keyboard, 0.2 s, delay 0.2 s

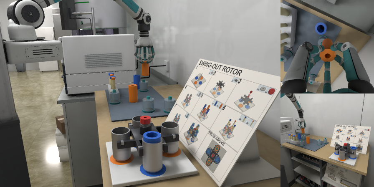R 25 180 1414, 1 100 0, 94 0 -34, 40, tips 0 -27 146, 27 -9 146, 17 23 146, -16 23 146, -26 -9 146. Base. Camera 376, -1 27 96, 100 3 0

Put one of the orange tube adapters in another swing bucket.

> a5 r1 s46 q1 x15
